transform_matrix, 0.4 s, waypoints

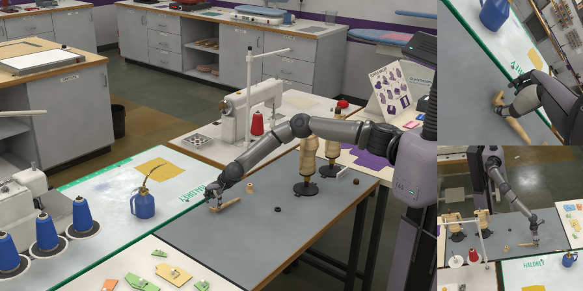R 493 -574 800, 0 0 -100, 34 -94 0, 31, tips 12 10 104, 13 69 105, 5 37 62, -8 34 55. Base. Camera 1228 788 1795, -44 -79 -43, -87 49 0
matrix: 0.939 0.345 0.000 0.493 0.345 -0.939 -0.001 -0.574 -0.001 0.001 -1.000 0.800; gripper: 0.031; thumb: 0.012 0.010 0.104; index: 0.013 0.069 0.105; middle: 0.005 0.037 0.062; ring: -0.008 0.034 0.055
base: 0.000 0.000 0.000

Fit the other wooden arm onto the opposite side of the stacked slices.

matrix: 0.936 0.352 0.000 0.493 0.352 -0.936 0.000 -0.574 0.000 0.000 -1.000 0.776; gripper: 0.023; thumb: 0.013 0.015 0.104; index: 0.013 0.063 0.105; ring: -0.008 0.034 0.056
